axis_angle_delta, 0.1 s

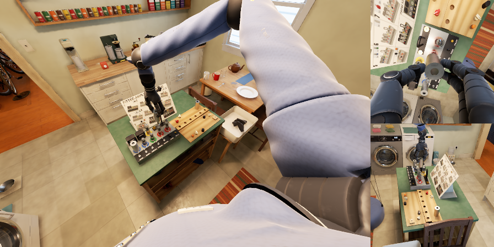R 789 -2 1129, 0 0 -100, -79 -61 0, 31, tips 0 -25 176, 15 28 178, -15 27 178. Base. Head -17 49. Camera 149 -12 1719, 62 -20 -76, -29 -96 1

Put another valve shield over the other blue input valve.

position: -3.5 5.6 0.0; rotation: 0.06 0.04 1.00 11.1; gripper: 1.6; thumb: 0.0 3.0 -1.4; index: 0.0 -2.5 -0.9; middle: 0.0 -2.4 -0.9
base: 0.0 0.0 0.0
